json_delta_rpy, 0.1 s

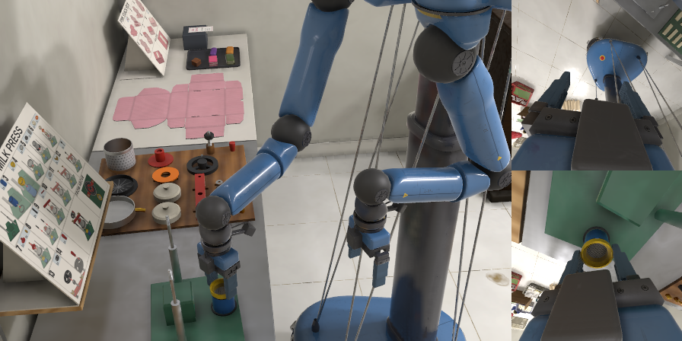R 518 59 80, 0 0 -100, 38 -93 0, 56. L 219 215 154, 0 0 -100, 0 -100 0, 94. Base. Camera 790 1060 1115, -29 -77 -57, -92 39 -5

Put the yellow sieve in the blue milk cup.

{"right": {"position": {"x": -0.1, "y": -0.1, "z": -1.4}, "grip": 0.49}}
